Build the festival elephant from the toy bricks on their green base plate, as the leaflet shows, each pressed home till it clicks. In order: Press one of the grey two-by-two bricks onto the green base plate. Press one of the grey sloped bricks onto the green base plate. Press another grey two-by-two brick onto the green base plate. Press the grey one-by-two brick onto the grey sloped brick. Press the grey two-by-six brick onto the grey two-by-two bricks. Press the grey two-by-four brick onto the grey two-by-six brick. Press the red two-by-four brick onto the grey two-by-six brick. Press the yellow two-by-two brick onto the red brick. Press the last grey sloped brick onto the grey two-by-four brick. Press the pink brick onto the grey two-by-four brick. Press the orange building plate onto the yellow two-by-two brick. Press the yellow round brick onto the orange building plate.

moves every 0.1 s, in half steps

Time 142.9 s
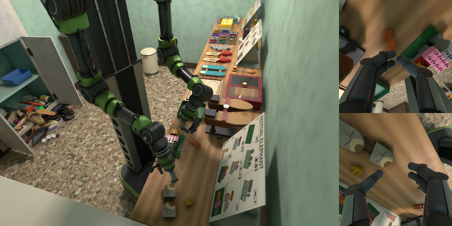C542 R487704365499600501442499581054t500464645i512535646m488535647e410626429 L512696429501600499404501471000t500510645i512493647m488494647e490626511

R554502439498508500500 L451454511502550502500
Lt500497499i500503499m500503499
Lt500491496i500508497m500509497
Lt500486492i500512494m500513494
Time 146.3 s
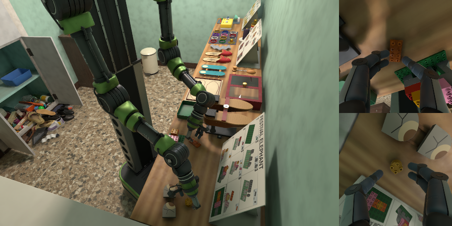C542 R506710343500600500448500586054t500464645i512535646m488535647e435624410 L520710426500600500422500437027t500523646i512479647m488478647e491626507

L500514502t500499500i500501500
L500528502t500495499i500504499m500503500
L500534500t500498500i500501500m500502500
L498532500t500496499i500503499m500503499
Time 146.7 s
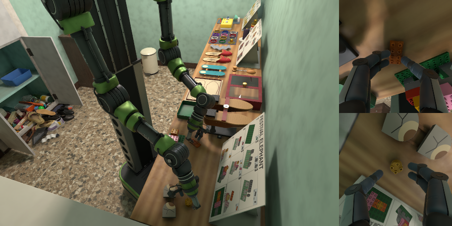C542 R506710343500600500448500586054t500464645i512535646m488535647e435624410 L520713426500600500422500437022t500520645i512481647m488480647e492627506

L498520502t500501500i500499500m500501500
L498510502
Li500499500
hold
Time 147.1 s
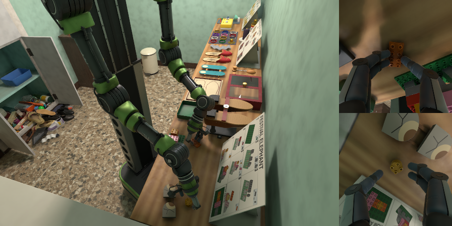C542 R506710343500600500448500586054t500464645i512535646m488535647e435624410 L520716426500600500422500437023t500520645i512481646m488481646e492627505

hold
Lt500495500i500505500m500505500
hold
Lm500505500
Lt500495500i500505500m500505500
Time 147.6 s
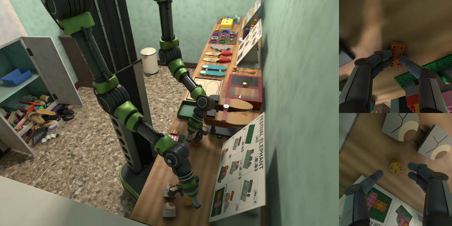C542 R506710343500600500448500586054t500464645i512535646m488535647e435624410 L520716426500600500422500437015t500517645i512485647m488485647e492627505

Lt500501500i500505500m500501500
Lt500499500i500501500
Lt500495498i500503498m500505498
Lt500494498
L500496502t500494498i500504499
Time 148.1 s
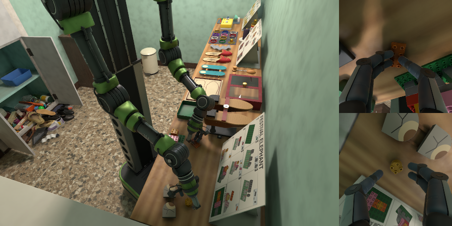C542 R506710343500600500448500586054t500464645i512535646m488535647e435624410 L520716426500600500422500437009t500514645i512488646m488488646e493627505

L500488502i500503499m500503499
L500482502t500495498i500503499m500504499
L498476500t500494498i500504499
L498478502t500493497m500505498
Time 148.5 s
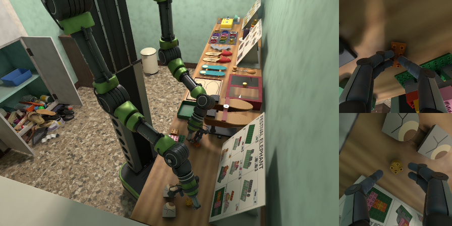C542 R506710343500600500448500586054t500464645i512535646m488535647e435624410 L520714426500600500422500437009t500514645i512488646m488488646e492627506

Li500505498m500506498
Lt500492497i500506498
Lt500491496i500507497m500508497
Lt500490496
Li500508497m500509497
L498496500t500489495m500510496
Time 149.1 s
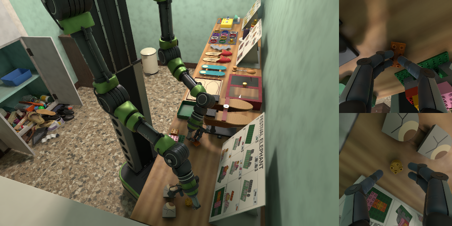C542 R506710343500600500448500586054t500464645i512535646m488535647e435624410 L520712426500600500422500437009t500513645i512488646m488487646e492626507

L490484501500508500500t500488495i500509496
L482468503500518500500
L468450506500532500500i500510496
L457432507500544500500t500487494m500511495
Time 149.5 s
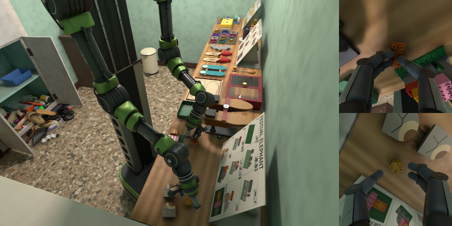C542 R506710343500600500448500586054t500464645i512535646m488535647e435624410 L518708427500600500418500443008t500513645i512488646m488487647e491626508

L445414513500558500500t500486494m500512495
L435406516500568500500
L425414517500578500500
L421432517500582500500
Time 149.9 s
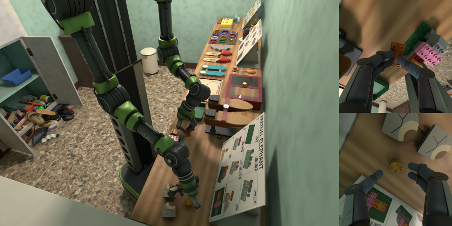C542 R506710343500600500448500586054t500464645i512535646m488535647e435624410 L508694428501600500403500476008t500513644i512488646m488487647e490626511

L425458517500578500500
L433482518502570502500
L445502517502556502500
L455516513502542502500
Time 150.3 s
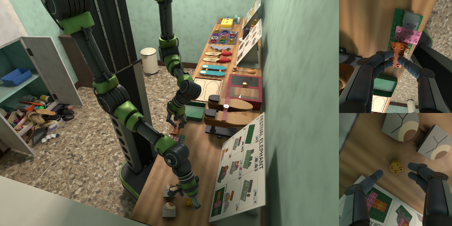C542 R506710343500600500448500586054t500464645i512535646m488535647e435624410 L497689431501600499401501517008t500513644i512488646m488487647e491626511

L471520510
L486518507
L494512504
L498508502
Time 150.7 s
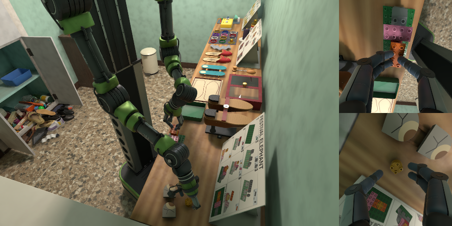C542 R506710343500600500448500586054t500464645i512535646m488535647e435624410 L493692432500600500404500527008t500513644i512488646m488487647e491626511

hold
hold
hold
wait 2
L500502502498496494500
